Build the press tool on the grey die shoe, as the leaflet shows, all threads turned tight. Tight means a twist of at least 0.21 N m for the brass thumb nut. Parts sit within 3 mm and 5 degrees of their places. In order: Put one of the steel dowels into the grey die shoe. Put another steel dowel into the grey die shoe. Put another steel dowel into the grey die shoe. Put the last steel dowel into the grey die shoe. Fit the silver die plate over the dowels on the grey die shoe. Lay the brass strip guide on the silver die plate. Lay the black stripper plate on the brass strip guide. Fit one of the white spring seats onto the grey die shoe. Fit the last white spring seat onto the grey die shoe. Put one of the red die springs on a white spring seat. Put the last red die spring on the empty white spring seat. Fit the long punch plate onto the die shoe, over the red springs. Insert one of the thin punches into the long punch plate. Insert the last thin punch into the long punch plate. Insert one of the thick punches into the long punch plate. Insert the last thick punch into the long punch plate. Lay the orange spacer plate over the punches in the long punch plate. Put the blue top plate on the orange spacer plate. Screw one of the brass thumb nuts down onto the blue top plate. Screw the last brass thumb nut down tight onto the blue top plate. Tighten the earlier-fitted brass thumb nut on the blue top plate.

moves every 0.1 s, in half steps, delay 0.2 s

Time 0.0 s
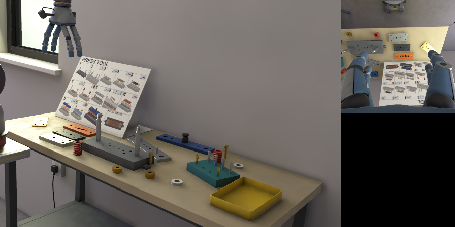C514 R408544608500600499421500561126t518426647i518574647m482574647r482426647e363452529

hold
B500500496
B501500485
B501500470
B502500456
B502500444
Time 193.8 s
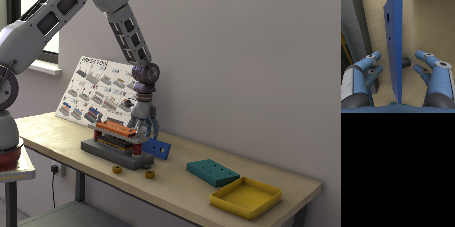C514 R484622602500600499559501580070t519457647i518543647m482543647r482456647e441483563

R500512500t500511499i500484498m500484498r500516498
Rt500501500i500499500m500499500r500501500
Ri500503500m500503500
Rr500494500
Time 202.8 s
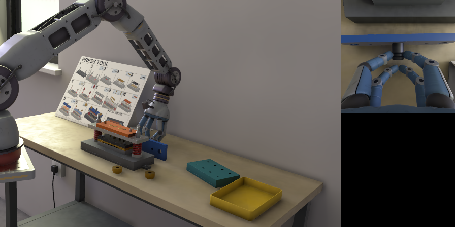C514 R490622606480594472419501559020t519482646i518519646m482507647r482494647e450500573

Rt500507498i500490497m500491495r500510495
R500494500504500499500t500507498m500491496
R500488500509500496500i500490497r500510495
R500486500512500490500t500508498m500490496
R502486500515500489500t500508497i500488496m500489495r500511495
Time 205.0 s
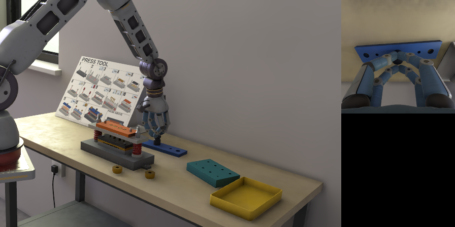C514 R496614610510599514420500559000t519492645i518507644m482507647r482495647e441481559

R500494500500506500500t500494500i500506500m500508499r500491499
R500488500498514502500t500491500i500509500m500512499r500488499
R500486500498524502500t500489500i500511500m500513500r500487500
R500492502497532504500t500489500i500512500m500512500r500487500
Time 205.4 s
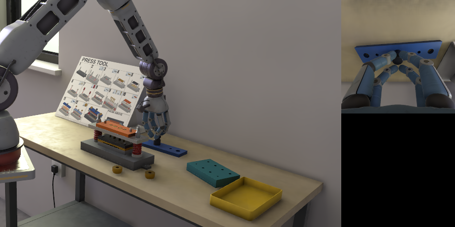C514 R496613609511599512422500563013t519485646i518514646m482514646r482487646e440480559

R500494502497534504500t500489500i500512500m500512500r500487500
R500496502497530504500t500489500i500512500m500512500r500488500
R502498500500526502500t500489500i500512500m500512500r500488500
R502502500500522502500t500489500i500512500m500512500r500488500
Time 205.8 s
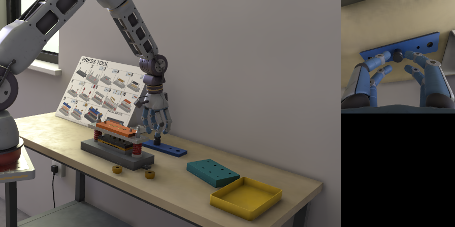C514 R496611610511599509437500577037t519473647i518526646m482526647r482474646e439480560

R502504502498526502500t500489500i500512500m500512500r500488500
R502504502497532504500t500488500i500512500m500512500r500488500
R502506502497536504500i500509500
R502506502499536504500
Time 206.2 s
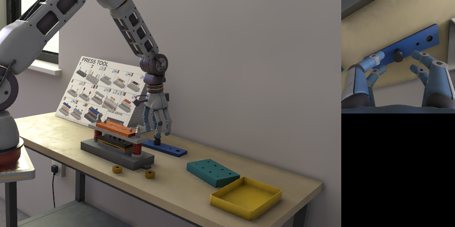C514 R496612610511599505455500590068t519458647i518541647m482542647r482458647e440482561

R502506502499536504500
R502506500499536504500
R502506502499536504500m500501500
R502506502499536504500
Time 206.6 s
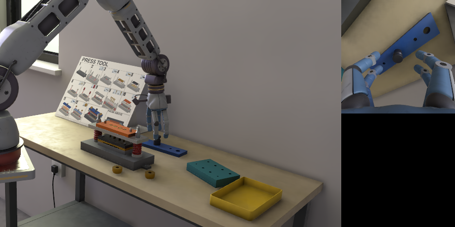C514 R497613610509600502478500597078t519453647i518546647m482546647r482454647e441483563

R500506500499538504500
R500506500501538504500
R500506500501536504500
R502506500501536504500
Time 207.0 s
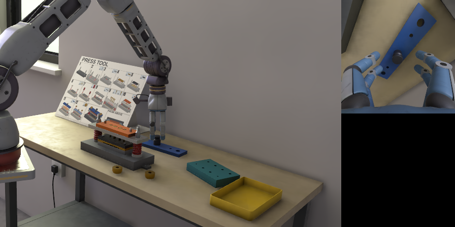C514 R497614610506600499505501600078t519453647i518547647m482547647r482454647e442485564

R502506500501536504500
R500506500501536504500
R500508500501536504500
R502508500501536504500
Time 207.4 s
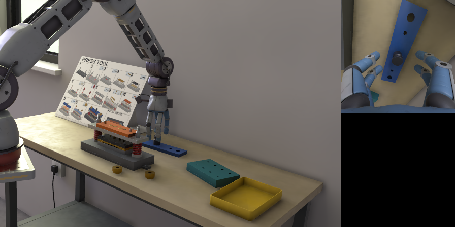C514 R497615610503600499531501595078t519453647i518547647m482547647r482454647e444487565

R502510500502530502500
R500512500502520502500
R500510498502510500500
hold
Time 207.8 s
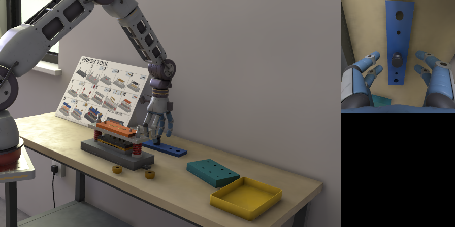C514 R497617610500600499552501585078t519453647i518547647m482547647r482454647e445488565

R500500500500500500500
hold
hold
hold
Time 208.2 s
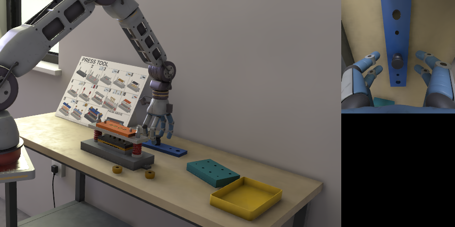C514 R497618610500600499555501584078t519453647i518547647m482547647r482454647e446489565

R498510500t500504500i500496500m500497500r500504500
R496522499t500505500i500495500m500495500r500505500
R498530500i500495500r500505500
R498528498t500504500i500496500m500495500r500504500
R500520500t500507499i500490499m500490499r500510499
